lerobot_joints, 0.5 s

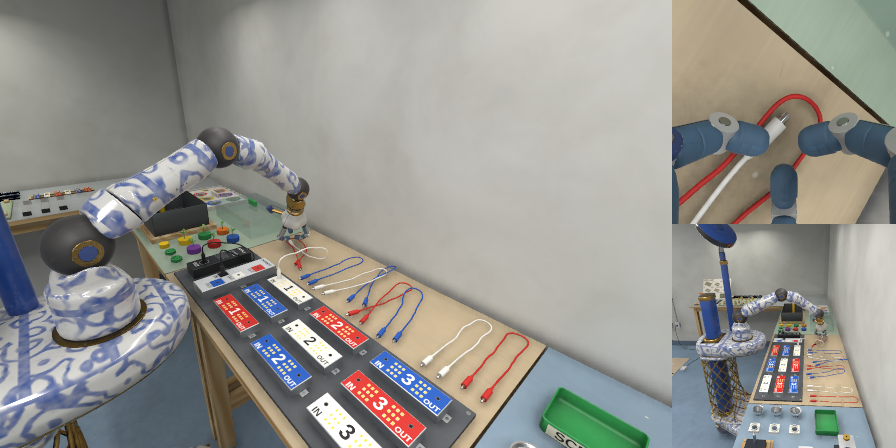R joints -9 59 5 68 31 42 -18, 678 230 30, 17 45 -88, 97 7 22, 22, tips 0 -19 133, 16 9 133, -17 10 133. Torso joints 570. Base. Camera 53 -718 538, 62 69 -37, 75 -66 1
{"j1.pos": -8.7, "j2.pos": 58.6, "j3.pos": 5.0, "j4.pos": 68.3, "j5.pos": 31.0, "j6.pos": 41.9, "j7.pos": -17.9, "grip.pos": 16, "thumb_x.pos": 0.0, "thumb_y.pos": -19.0, "thumb_z.pos": 132.7, "index_x.pos": 16.2, "index_y.pos": 9.3, "index_z.pos": 132.6, "middle_x.pos": -16.9, "middle_y.pos": 9.7, "middle_z.pos": 132.7, "t1.pos": 570.3, "forward.pos": 0.0, "left.pos": 0.0, "turn_left.pos": 0.0}

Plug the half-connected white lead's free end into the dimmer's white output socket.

{"j1.pos": -8.3, "j2.pos": 59.9, "j3.pos": 5.6, "j4.pos": 66.5, "j5.pos": 30.0, "j6.pos": 43.7, "j7.pos": -20.3, "grip.pos": 15, "thumb_x.pos": 0.0, "thumb_y.pos": -19.0, "thumb_z.pos": 132.7, "index_x.pos": 16.3, "index_y.pos": 9.4, "index_z.pos": 132.5, "middle_x.pos": -16.7, "middle_y.pos": 9.8, "middle_z.pos": 132.7, "t1.pos": 570.3, "forward.pos": 0.1, "left.pos": 0.0, "turn_left.pos": 0.0}
